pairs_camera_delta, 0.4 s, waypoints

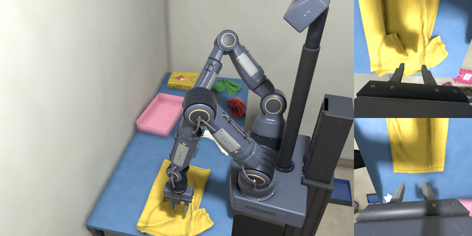R 73 121 1491, 3 80 60, -96 -14 23, 45. L 10 364 1272, 3 80 60, 96 13 -23, 46. Base. Camera 1159, -3 -80 -60

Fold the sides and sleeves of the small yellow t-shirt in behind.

R: position x=+2 y=+1 z=-4 rotation rx=+0.2 ry=-0.1 rz=+0.1 | L: position x=+2 y=+1 z=-3 rotation rx=+0.2 ry=-0.1 rz=+0.1 | base forward=-52 left=+28 turn_left=+4.7
